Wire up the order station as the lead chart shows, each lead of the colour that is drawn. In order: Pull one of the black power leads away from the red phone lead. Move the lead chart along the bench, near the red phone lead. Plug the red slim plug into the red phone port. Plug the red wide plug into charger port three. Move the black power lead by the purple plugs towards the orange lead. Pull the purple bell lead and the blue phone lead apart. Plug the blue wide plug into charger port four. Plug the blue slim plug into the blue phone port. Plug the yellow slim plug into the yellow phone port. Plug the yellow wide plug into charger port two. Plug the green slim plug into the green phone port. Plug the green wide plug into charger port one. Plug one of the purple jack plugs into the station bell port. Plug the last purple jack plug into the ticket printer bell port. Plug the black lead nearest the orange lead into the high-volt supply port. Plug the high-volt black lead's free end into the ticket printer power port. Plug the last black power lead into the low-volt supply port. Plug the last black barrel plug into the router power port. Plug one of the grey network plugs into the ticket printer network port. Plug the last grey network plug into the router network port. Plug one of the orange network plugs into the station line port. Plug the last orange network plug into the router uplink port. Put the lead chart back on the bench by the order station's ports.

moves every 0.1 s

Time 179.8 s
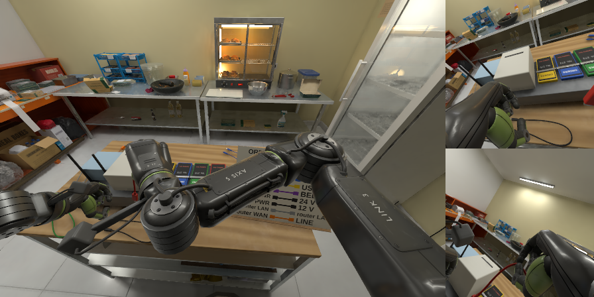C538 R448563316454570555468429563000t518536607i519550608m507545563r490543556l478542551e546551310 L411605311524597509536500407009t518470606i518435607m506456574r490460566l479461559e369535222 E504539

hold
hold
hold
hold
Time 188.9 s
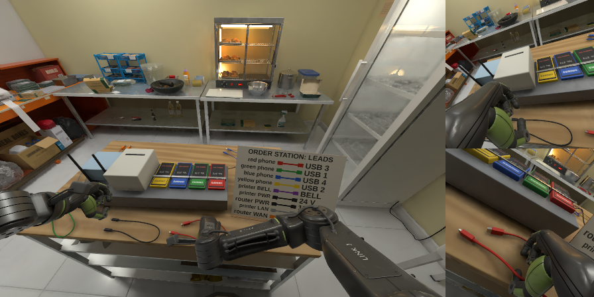C538 R479656310483598501505500600016t517525606i517569608m507544574r490540565l479539558e562599295 L411605311524597509536500407009t518470606i518435607m506456574r490460566l479461559e369535222 E504539

hold
hold
hold
R500497504t500502500i500499500
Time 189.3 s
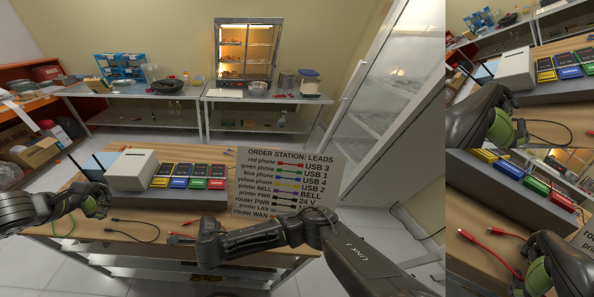C538 R479656310483598501505500600017t517524606i517569608m507544575r490540566l478539560e562599295 L411605311524597509536500407009t518470606i518435607m506456574r490460566l479461559e369535222 E504539

R498495509t500503499i500497499m500500499l501500499
R497494511t500504500i500497500m499500500l501500500e495493505
R495495511t500502499i500497499m500500499l500500499
R491495509t500502500i500499500m500500501l500501500
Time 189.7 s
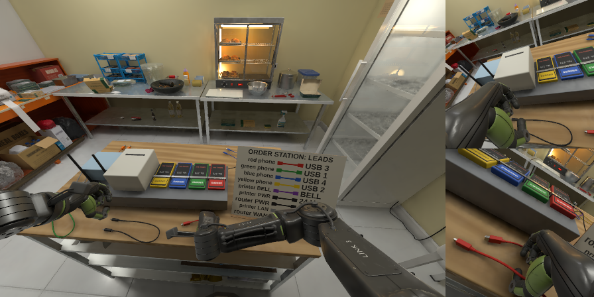C538 R478655315483599501505500600012t517528606i517566608m506544574r490540566l479539559e560597297 L411605311524597509536500407009t518470606i518435607m506456574r490460566l479461559e369535222 E504539

R488496507t500501499i500497499m500500499
R484497504t500500501i500500501m500500501
R482498502t500502500i500497499m500500499
R481499501t500500501i500501501m500500501l500499500
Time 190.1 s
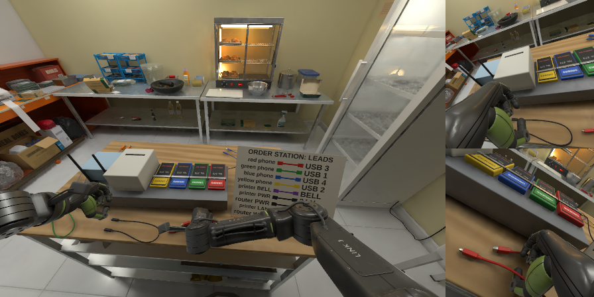C538 R471654317483599501505500600011t517529606i517565608m506544574r490540566l479540559e554597297 L411605311524597509536500407009t518470606i518435607m506456574r490460566l479461559e369535222 E504539

R481499501i500501500
R481498501e481507494
R481498501e480504496
R481499501e479498499
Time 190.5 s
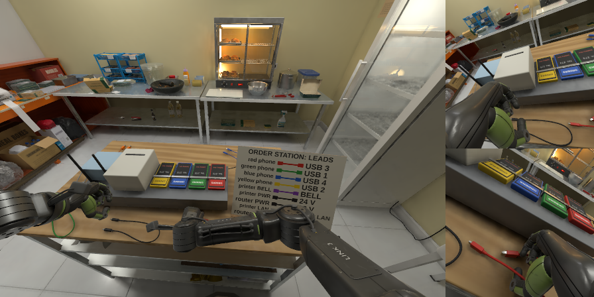C538 R462654318483599501505500600011t517529607i518566608m506544575r490540566l479539559e546599295 L411605311524597509536500407009t518470606i518435607m506456574r490460566l479461559e369535222 E504539

R481498501e479496499
R481498501
R482499501
R482499501
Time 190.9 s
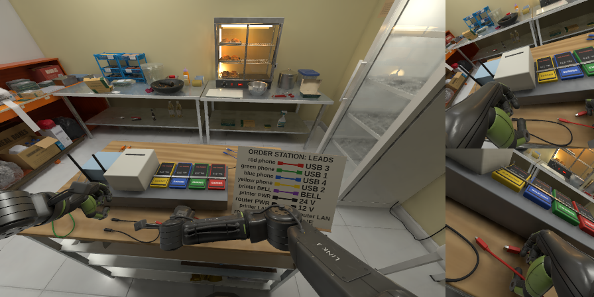C538 R454654319483599501505500600011t517529607i518566608m506544575r490540566l479539559e537598294 L411605311524597509536500407009t518470606i518435607m506456574r490460566l479461559e369535222 E504539

R481498501
R481498501
R482497500e479494496
R486492499e483489501
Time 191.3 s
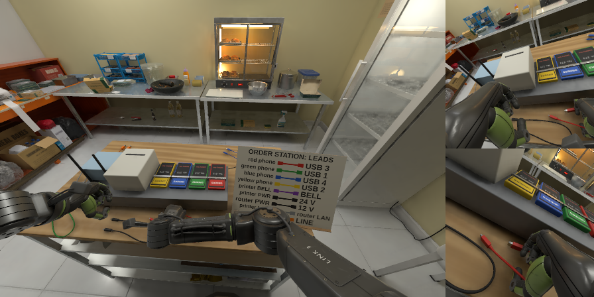C538 R445653320483599501505500600011t517529607i518566608m506544575r490540566l479539559e529596292 L411605311524597509536500407009t518470606i518435607m506456574r490460566l479461559e369535222 E504539

R493491499e490490503
hold
hold
hold
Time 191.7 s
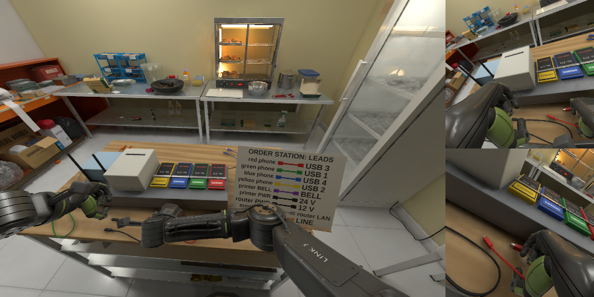C538 R443651320483599501505499600011t517529607i518566608m506544575r490540566l479539559e527594293 L411605311524597509536500407009t518470606i518435607m506456574r490460566l479461559e369535222 E504539

hold
hold
R505493499e504504499
R510487499e510508498
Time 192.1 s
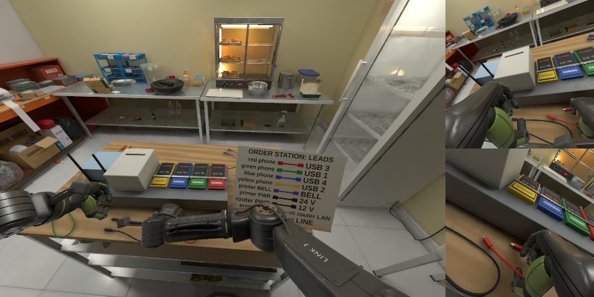C538 R444650320483598501505499600011t517529607i518566608m506544575r490540566l479539559e528594293 L411605311524597509536500407009t518470606i518435607m506456574r490460566l479461559e369535222 E504539

R514484499e512510498
R514484498e511509498
R514484498
R513484498502500500500
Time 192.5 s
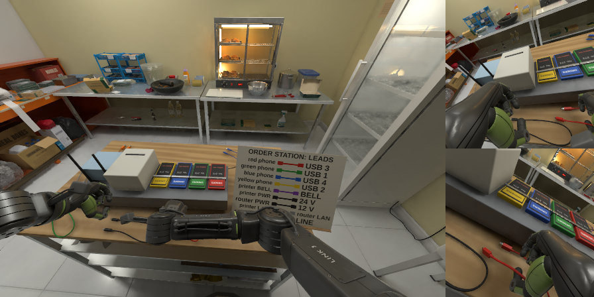C538 R449644319483598501505499600011t517529607i518566608m506544575r490540566l479539559e533598293 L411605311524597509536500407009t518470606i518435607m506456574r490460566l479461559e369535222 E504539

R513483499504500500500
R513483499506500500500
R513483499508501499500
R513484499509501499500
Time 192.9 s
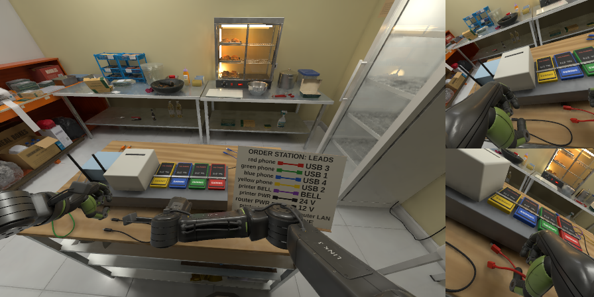C538 R455637320483598510506491599011t517529607i518566608m506544575r490540566l479539559e538597295 L411605311524597509536500407009t518470606i518435607m506456574r490460566l479461559e369535222 E504539

R513484498510500499500
R512485498510500499500e506500501
R510487499508500500500e505504498
R508490499506500500500t500494500i499506500e503505497
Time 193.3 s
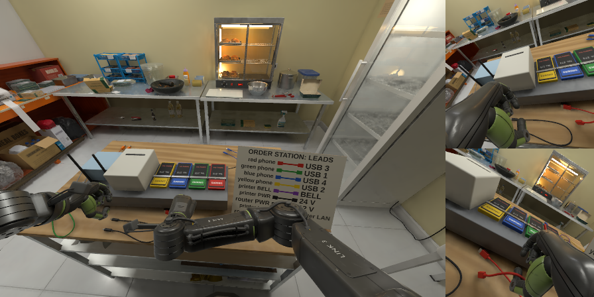C538 R459631320484596523506477597011t517529607i518566608m506544575r490540566l479539559e541597296 L411605311524597509536500407009t518470606i518435607m506456574r490460566l479461559e369535222 E504539

R505494500t498485505i497517506
R502498502t498481513i497524517
R501499503t499474516i499533514
R501499502t501474511
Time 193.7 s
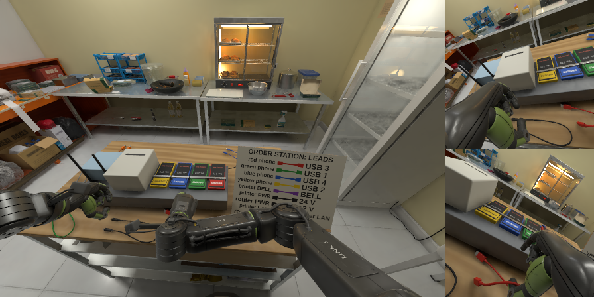C538 R460629321484595526506475597046t515508620i514595624m506544575r490540566l479539559e542597296 L411605311524597509536500407009t518470606i518435607m506456574r490460566l479461559e369535222 E504539

R501499502t501481504
R501499502t499491500
R501499502t499497499
R501499502
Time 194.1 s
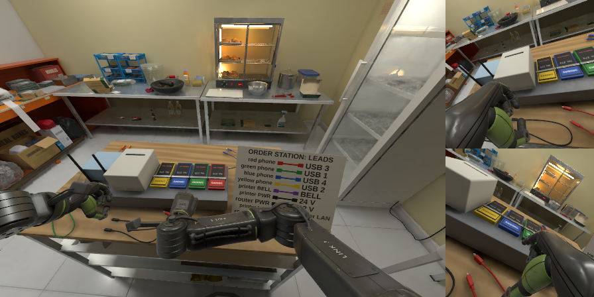C538 R460629322484595526506475597071t515489623i515606624m506544575r490540566l479539559e542597296 L411605311524597509536500407009t518470606i518435607m506456574r490460566l479461559e369535222 E504539

R501499502
R501499502
R501499502
R501499502
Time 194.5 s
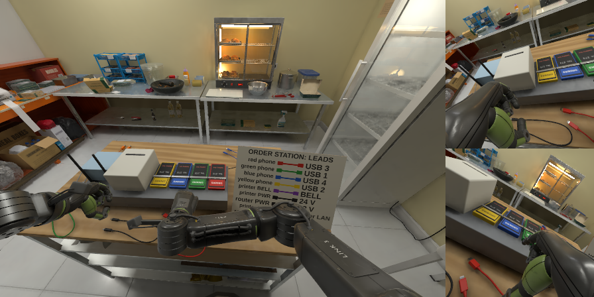C538 R460629323484595526506475597072t515488623i515606624m506544575r490540566l479539559e543597296 L411605311524597509536500407009t518470606i518435607m506456574r490460566l479461559e369535222 E504539

R501499501
R501499501
R502498502
R502498502
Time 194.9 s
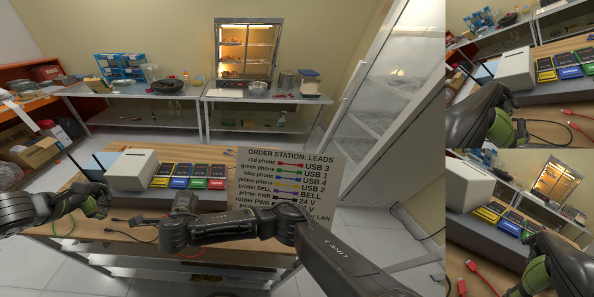C538 R460629325484595526506475597072t515488623i515606624m506544575r490540566l479539559e543597296 L411605311524597509536500407009t518470606i518435607m506456574r490460566l479461559e369535222 E504539

R501499502
R501499502
R501499502
R501499502
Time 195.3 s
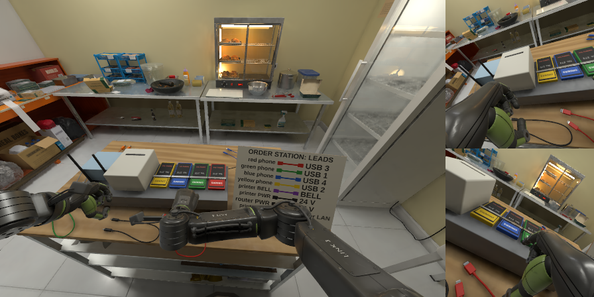C538 R460629326484595526506475597072t515488623i515606624m506544575r490540566l479539559e543596296 L411605311524597509536500407009t518470606i518435607m506456574r490460566l479461559e369535222 E504539

R501499502
R501499502
R501499502
R501498501
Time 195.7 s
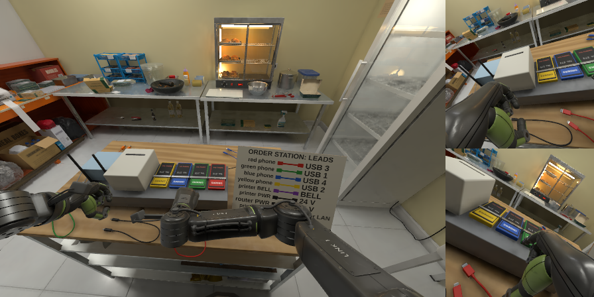C538 R460629327484595526506475597072t515488623i515606624m506544575r490540566l479539559e543596297 L411605311524597509536500407009t518470606i518435607m506456574r490460566l479461559e369535222 E504539

R501498500
R501499500
hold
R501499499
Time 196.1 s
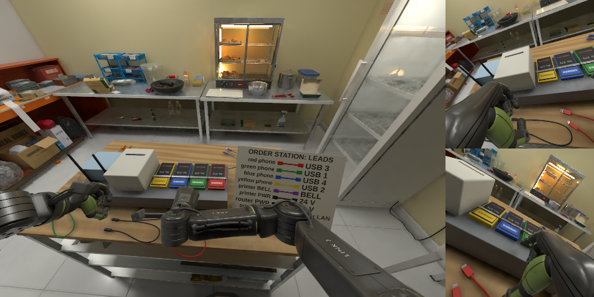C538 R461629328484595526506475597072t515488623i515606624m506544575r490540566l479539559e543596297 L411605311524597509536500407009t518470606i518435607m506456574r490460566l479461559e369535222 E504539

hold
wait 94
R501499497t500508502i500492502
R501499496t500516501i500483500
R501499495t500515499i500484498
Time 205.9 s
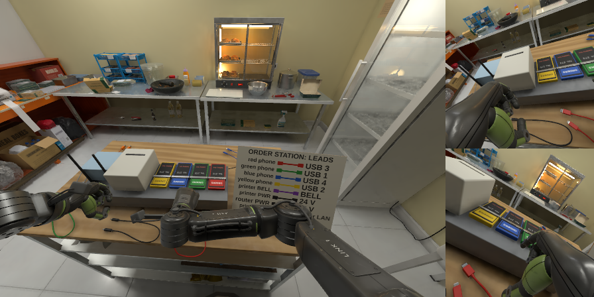C538 R461629327484595526506475597053t515500625i515592625m506544575r490540566l479539559e543596297 L411605311524597509536500407009t518470606i518435607m506456574r490460566l479461559e369535222 E504539

R500499495t500511495i500488491
R500499496t500509490i501488484
R501499496t500511484i501489486
R501499496t501511487i501490492
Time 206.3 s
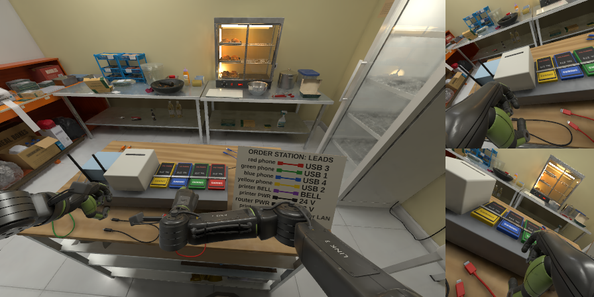C538 R460629325484595526506475597031t516514611i516576608m506544575r490540566l479539559e543597296 L411605311524597509536500407009t518470606i518435607m506456574r490460566l479461559e369535222 E504539

R501499496t501512492i501491498
R500499495t501509498i501489500
R500499495t501510499i501495500
R501498495t500505500i500499500
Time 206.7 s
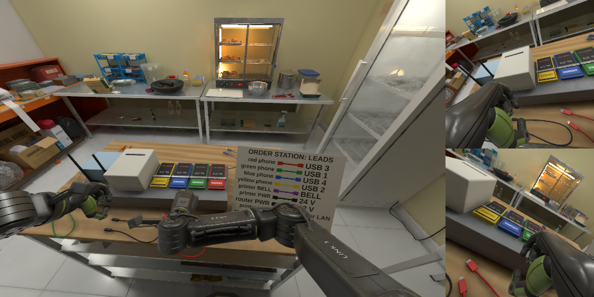C538 R460629324484595526506475597014t517526607i517567608m506544575r490540566l479539559e543597296 L411605311524597509536500407009t518470606i518435607m506456574r490460566l479461559e369535222 E504539

R501498496t499498499i500498499m500500499
R501499496t500499500i500498500
R501499496t500501500
R501499495t501503500
